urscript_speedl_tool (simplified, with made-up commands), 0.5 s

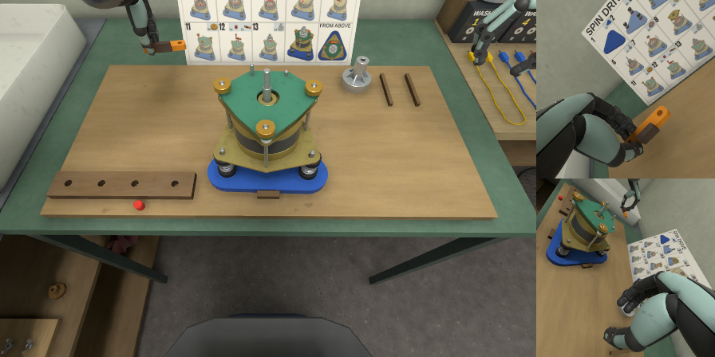R 300 213 293, 0 100 0, -81 0 58, 30, tips 13 18 104, 20 61 105, 6 61 105. L -198 264 409, 0 100 0, 18 0 -98, 10, tips 13 -27 104, 19 -50 105, 6 -50 105. Base. Head 0 46. Camera 1238, 0 87 49, 100 0 0

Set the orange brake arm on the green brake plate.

right: speedl(in_tool([0.000, 0.000, 0.000, 0.00, 0.00, 0.00]), a=5)
right: rq_move(160)
right: set_thumb([0.000, 0.000, 0.000])
right: set_index([0.000, 0.000, 0.000])
right: set_middle([0.000, 0.000, 0.000])
left: speedl(in_tool([0.152, 0.100, -0.099, -0.01, 0.00, 0.22]), a=5)
left: rq_move(255)
left: set_thumb([0.000, 0.000, 0.000])
left: set_index([0.000, 0.000, 0.000])
left: set_middle([0.000, 0.000, 0.000])
set_base([0.000, 0.000, 0.000])
set_head([0.00, 0.00])
